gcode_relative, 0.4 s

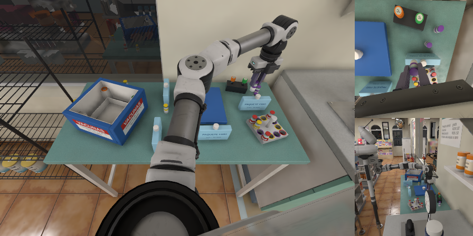R 675 -501 156, 0 0 -100, -3 -100 0, 21. Base. Head -16 52. Camera 243 -20 598, 59 -17 -79, -27 -96 0

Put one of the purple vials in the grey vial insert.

G91 G1 X-102.2 Y14.7 Z0.3 A0.0 B0.1 C-7.5 S12.6
